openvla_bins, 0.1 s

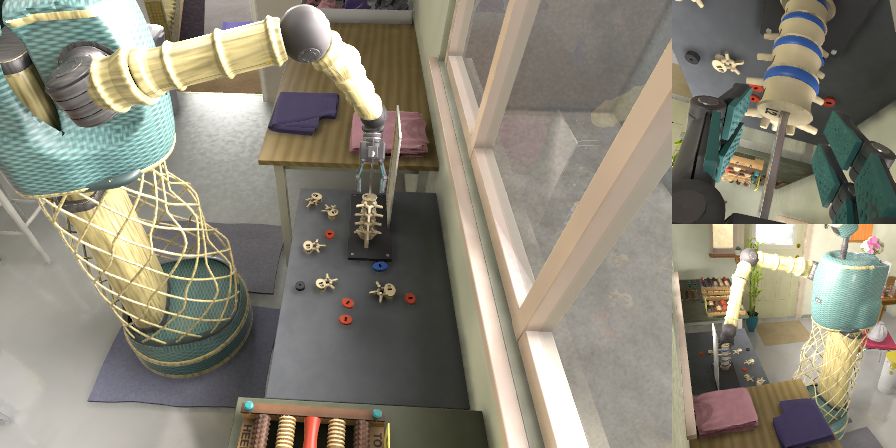R 112 -118 1403, -4 99 10, 100 4 -4, 62. Base. Camera 1171, 0 -69 -72

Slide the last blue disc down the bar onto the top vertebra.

129 115 127 128 128 128 140 128 128 128
